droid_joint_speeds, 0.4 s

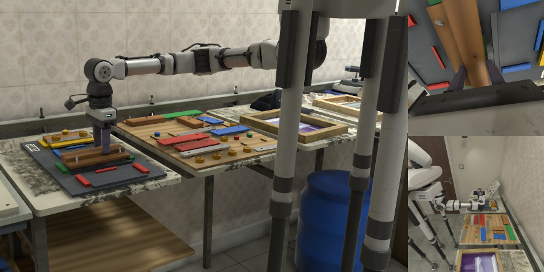R joints -6 80 -90 90 80 -90 5, 587 432 53, 0 0 -100, 100 2 0, 47. Torso joints 668. Base. Camera -613 927 478, 78 -56 -29, -58 -82 3

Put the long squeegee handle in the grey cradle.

[-0.01, -0.04, -0.03, -0.02, -0.04, 0.03, 0.00, 0.66, 0.000, 0.000, 0.000, 0.000]
